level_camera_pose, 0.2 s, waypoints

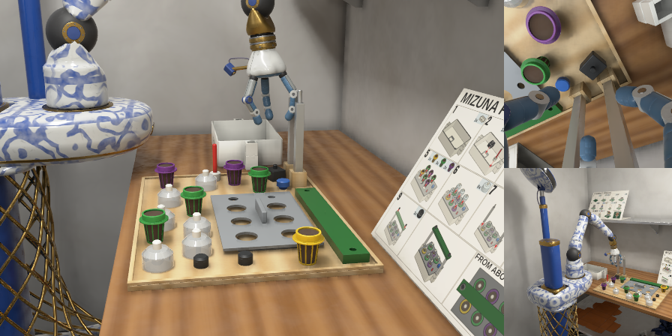R 45 232 1230, 13 99 -7, 79 -6 61, 62, tips 0 -39 146, 34 19 146, -34 20 147. Base. Camera 394, 0 28 96, 100 0 0
R511558558513599493579494561062t500500500i500500500m500500500 B500500500

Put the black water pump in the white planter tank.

R512571558516598491581492558062
